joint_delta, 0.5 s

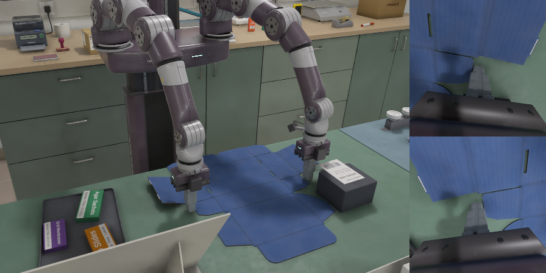R joints -10 78 15 58 -1 30 10, 536 -109 18, 0 0 -100, -1 100 0, 0. L joints 12 78 16 54 0 32 -12, 534 290 17, -1 0 -100, 0 100 0, 0. Torso joints 822. Base. Camera 1343 -424 689, -81 36 -46, 40 92 1

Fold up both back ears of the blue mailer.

R496515497487501500503501 L484506502497499493517501 B500500500
